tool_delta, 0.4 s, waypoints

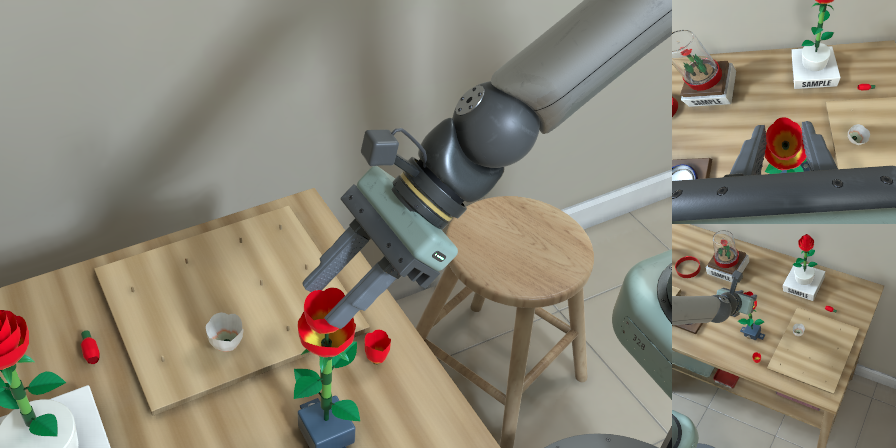R 0 614 537, -66 66 -35, -47 0 88, 37. Base. Camera 849, 1 69 72, 100 -1 0

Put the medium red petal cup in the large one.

R492500508500500500498 B500500500
